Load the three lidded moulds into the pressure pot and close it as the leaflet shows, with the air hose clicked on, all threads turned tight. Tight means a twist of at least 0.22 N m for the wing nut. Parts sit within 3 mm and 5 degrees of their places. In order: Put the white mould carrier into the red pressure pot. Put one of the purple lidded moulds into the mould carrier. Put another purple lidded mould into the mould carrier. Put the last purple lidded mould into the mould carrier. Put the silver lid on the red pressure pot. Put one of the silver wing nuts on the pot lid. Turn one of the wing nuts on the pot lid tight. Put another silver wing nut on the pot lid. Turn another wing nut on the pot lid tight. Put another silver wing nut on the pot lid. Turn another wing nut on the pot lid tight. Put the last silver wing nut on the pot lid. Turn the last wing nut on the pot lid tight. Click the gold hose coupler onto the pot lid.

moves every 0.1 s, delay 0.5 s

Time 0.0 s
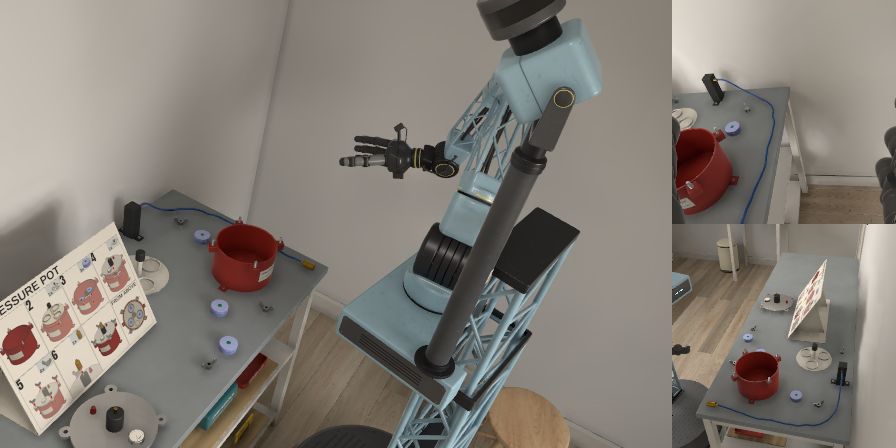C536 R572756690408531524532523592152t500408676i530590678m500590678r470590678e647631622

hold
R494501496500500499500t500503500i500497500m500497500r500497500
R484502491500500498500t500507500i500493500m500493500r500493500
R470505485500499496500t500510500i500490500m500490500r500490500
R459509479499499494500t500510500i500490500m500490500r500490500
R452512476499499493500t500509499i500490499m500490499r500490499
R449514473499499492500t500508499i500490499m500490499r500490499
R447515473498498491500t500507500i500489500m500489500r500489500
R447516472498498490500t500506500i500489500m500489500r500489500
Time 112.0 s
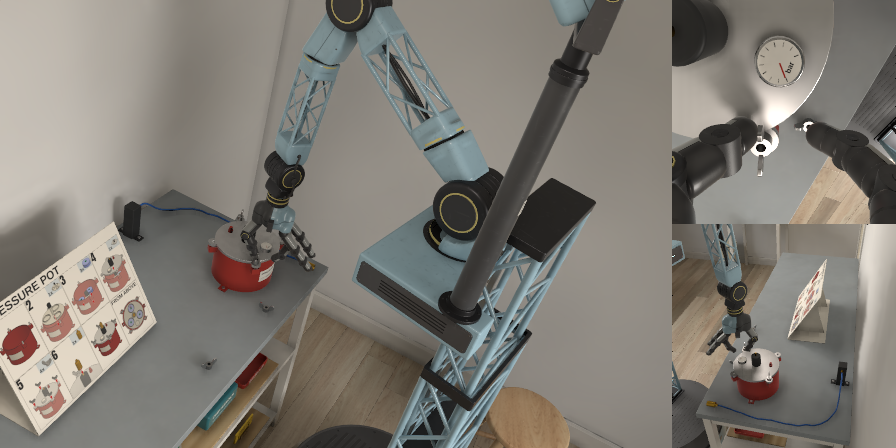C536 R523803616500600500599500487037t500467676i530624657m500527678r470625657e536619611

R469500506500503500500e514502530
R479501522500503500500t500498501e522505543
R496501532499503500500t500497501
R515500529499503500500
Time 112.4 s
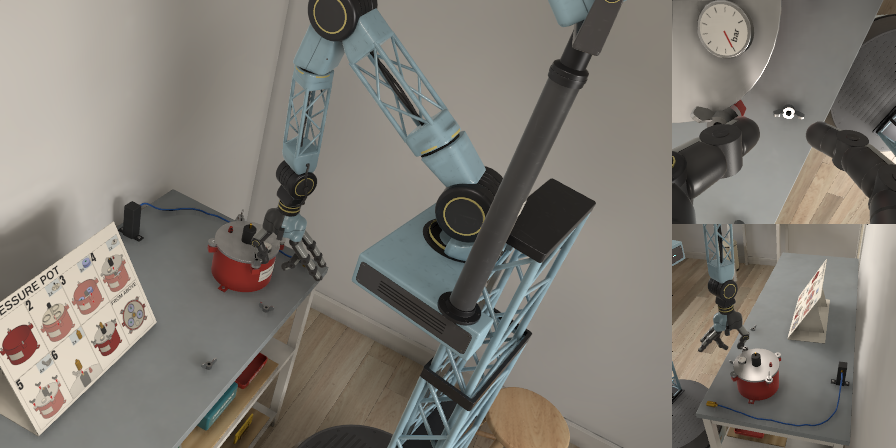C536 R526803607499600500598500482033t500471676i530624657m500527678r470625657e529619596

R530500510500503501500t500498500
R530500489500504500500
R516500472500504500500
R498500468500503500500t500503499
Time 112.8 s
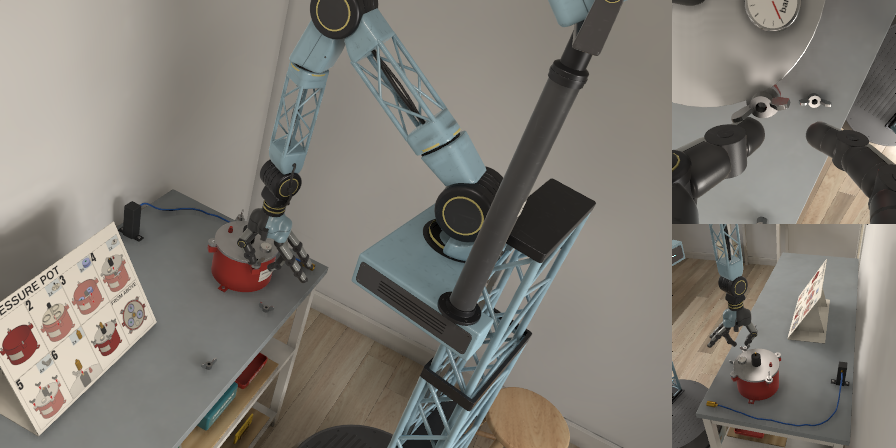C536 R516804610500600501598500478032t500472676i530624657m500527678r470625657e535620610

R479501475500502499500
R468501491500503499500t500501500
R472501514500503500500
R486500528500503500500t500498501
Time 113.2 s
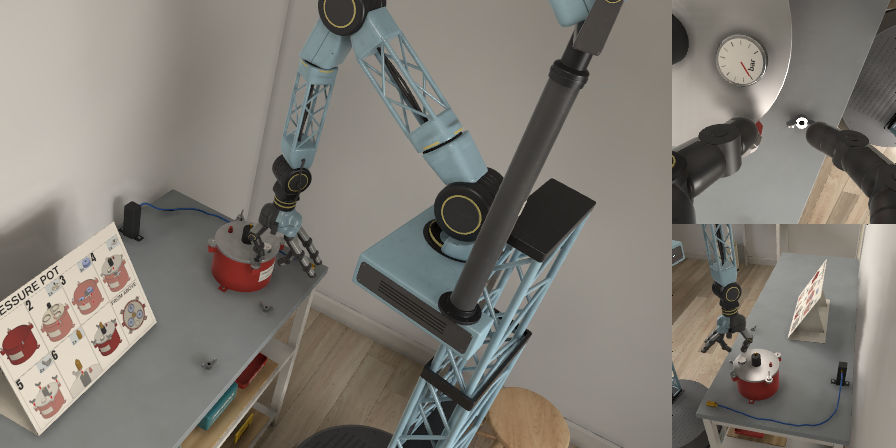C536 R526804612500600500596500472037t500467676i530624657m500527678r470625657e531619602

R507500529500503500500
R523500520500503500500t500497501
R531501501500503501500
R526501481500504500500
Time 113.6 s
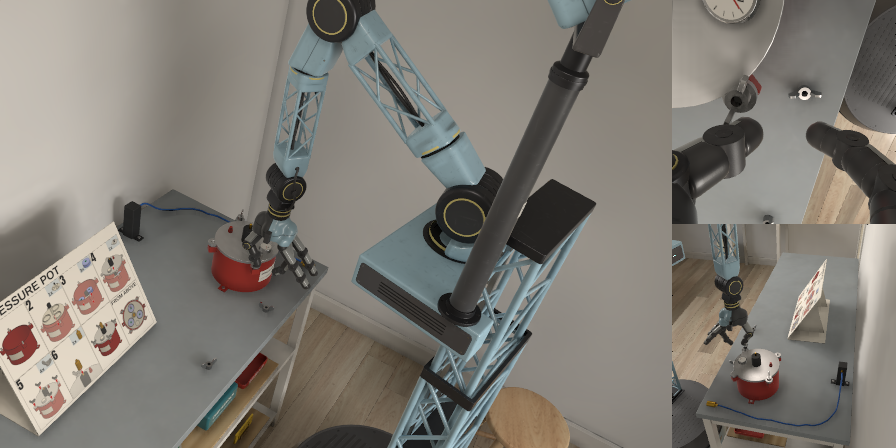C536 R518804604500600500595500468031t500472675i530624657m500527678r470625657e531620602

R508500469500504500500t500503499
R489500468500503500500t500504499
R473500482t500503499
R468501501500500499500
